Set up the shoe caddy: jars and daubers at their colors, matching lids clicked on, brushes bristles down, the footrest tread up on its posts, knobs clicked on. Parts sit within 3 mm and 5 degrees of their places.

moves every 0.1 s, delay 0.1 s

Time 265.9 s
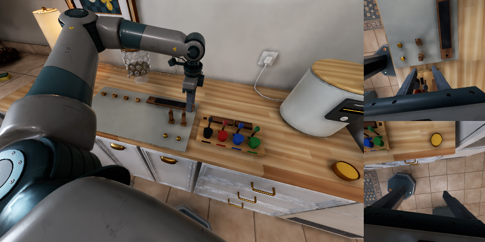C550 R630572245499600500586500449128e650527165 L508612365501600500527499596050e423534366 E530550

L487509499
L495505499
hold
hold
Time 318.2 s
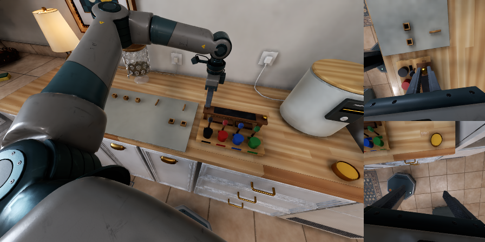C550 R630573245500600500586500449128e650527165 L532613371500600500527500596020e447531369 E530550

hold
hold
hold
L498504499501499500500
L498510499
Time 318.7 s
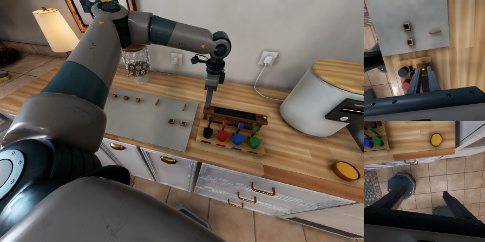C550 R630573245500600500586500449128e650527165 L532613371500600500527500596020e447531369 E530550

L498513499
L499513499500499500500
L499511500
L499510500
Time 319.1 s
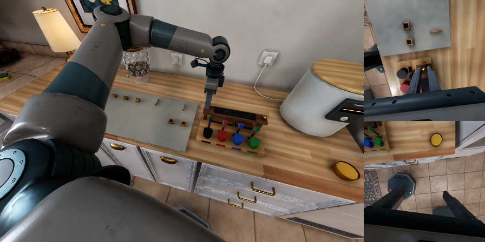C550 R630573245500600500586500449128e650527165 L532617371500600501526499597020e448533369 E530550

L498507500500500500500
hold
hold
L498501499500500500510
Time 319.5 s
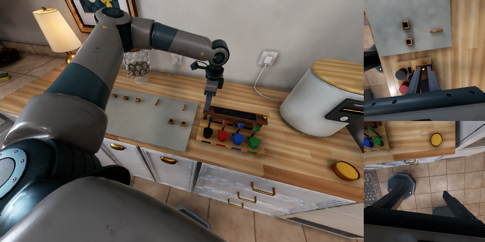C550 R630573245500600500586500449128e650527165 L532619371500600501526499597020e448534370 E530550

hold
L499499499
L499493499
L499488499
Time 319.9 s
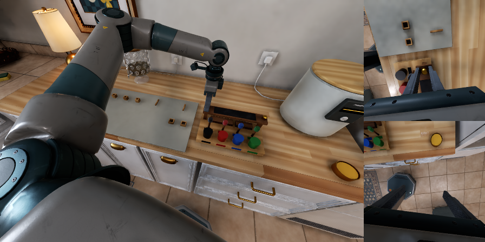C550 R630573245500600500586500449128e650527165 L531619371500600500526500597030e448534370 E530550

L499484500
L498485500
L499489500
hold
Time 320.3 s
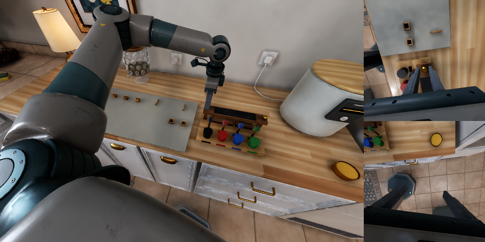C550 R630573245500600500586500449128e650527165 L531615371500600501526499597030e447532369 E530550

hold
hold
hold
L498499499500500500470
hold
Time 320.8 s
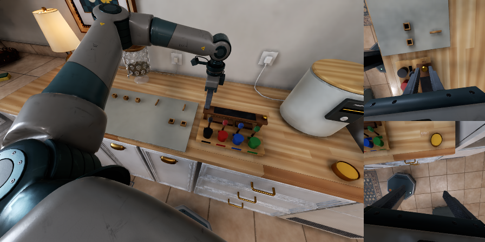C550 R630573245500600500586500449128e650527165 L532614371500600500526500597030e447532369 E530550

hold
hold
L498501500
L498504500
L498506500500501500500
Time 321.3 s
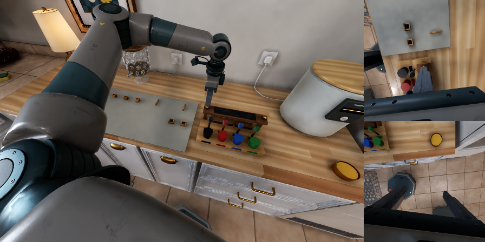C550 R630573245500600500586500449128e650527165 L531614371500600500526500597000e447532369 E530550

hold
hold
hold
L499505500
L499508500
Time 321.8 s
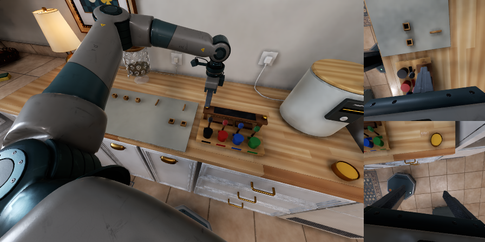C550 R630573245500600500586500449128e650527165 L531615371500600500527500596000e447533370 E530550

L499511499
L498513499
L498513500499500500500
L498512500
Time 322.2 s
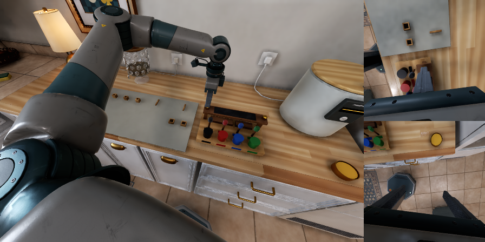C550 R630573245500600500586500449128e650527166 L532616371500600501527499596000e448533370 E530550

L498507500
L498502500
L498501499
hold
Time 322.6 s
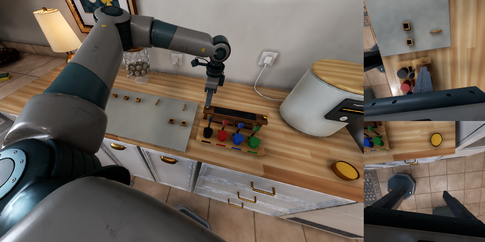C550 R631573245499600500586500449128e650527166 L532616371500600500527500596000e448533370 E530550

hold
hold
L498494499500500500540e501494499
L498486499500500500540
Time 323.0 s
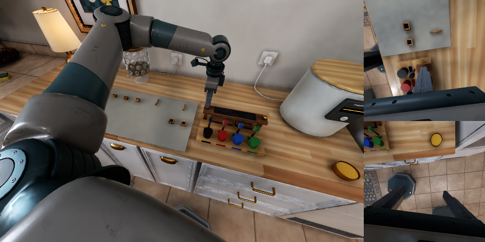C550 R630572245500600500586500449128e650527165 L532616371500600500527500596000e448533370 E530550

L497473498500500500540
L495462494500500499540
L488455485500500499540
L479453474500500500527
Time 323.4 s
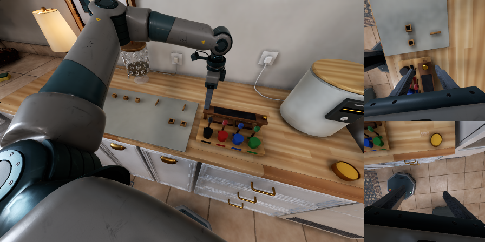C550 R630573245499600500586500449128e650527165 L531608370500600500527500596083e446529369 E530550

L471457464
L467463458e472476491
L467471458e472480491
L470476462e476482491
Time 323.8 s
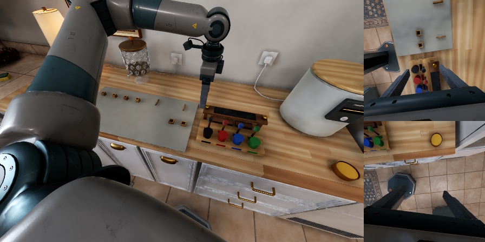C550 R630573245499600500586500449128e650527165 L523594359500600500527499596100e439521366 E530550

L476483470e482489494
L483488479
L489493488
L494497494
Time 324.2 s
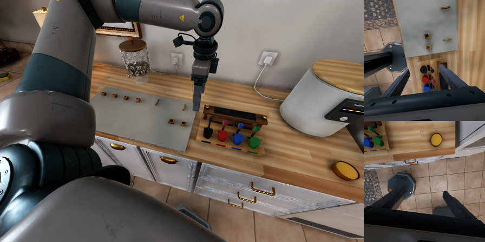C550 R630573245500600500586500449128e650527166 L516589350500600501527499596100e432516364 E530550

hold
hold
hold
hold
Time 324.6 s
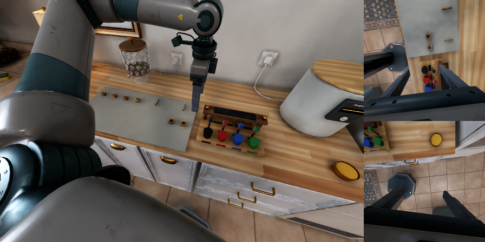C550 R630573245500600500586500449128e650527165 L515589349500600500527500596100e431516364 E530550

hold
hold
hold
hold
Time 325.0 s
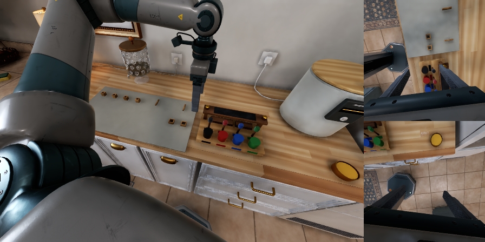C550 R630573245500600500586500449128e650527165 L515589349500600500527500596100e431516364 E530550

done
